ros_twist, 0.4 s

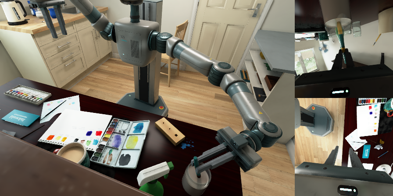R 541 -117 377, 0 0 -100, 100 8 0, 45. L 734 654 170, 76 -63 -13, 64 77 1, 13. Base. Camera 993 623 610, -67 -37 -64, -49 87 1

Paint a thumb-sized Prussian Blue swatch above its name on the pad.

right_twist: {linear: {x: 0.000, y: 0.000, z: 0.000}, angular: {x: 0.00, y: 0.00, z: 0.00}}
right_gripper: {position: 0.045}
left_twist: {linear: {x: -0.012, y: -0.016, z: 0.001}, angular: {x: -0.24, y: 0.20, z: 0.04}}
left_gripper: {position: 0.000}
cmd_vel: {linear: {x: 0.000, y: 0.000}, angular: {z: 0.000}}
